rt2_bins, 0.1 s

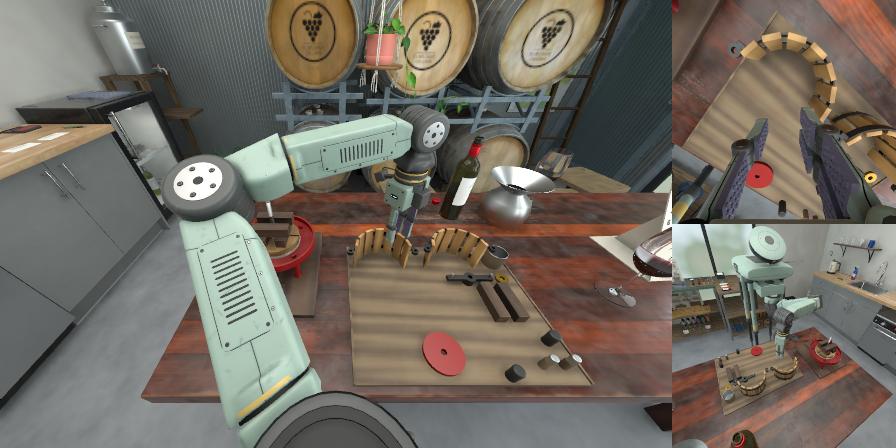R 656 -151 182, 0 0 -100, 64 -76 -1, 35. Base. Head 0 40. Camera 241 0 555, 77 0 -64, 0 -100 0

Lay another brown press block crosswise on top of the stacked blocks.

0 123 108 123 128 128 114 180 128 128 128 128 128
